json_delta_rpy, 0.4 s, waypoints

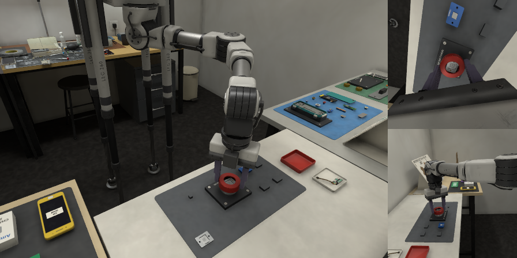R 848 -17 45, 0 1 -100, 79 61 1, 55. Camera 1180 -348 487, -71 46 -54, 52 85 4

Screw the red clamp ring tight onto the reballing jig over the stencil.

{"arm": {"position": {"x": 0.0, "y": 0.1, "z": -1.1}, "rotation": {"roll": -0.6, "pitch": 0.5, "yaw": -41.4}, "grip": 0.42}}
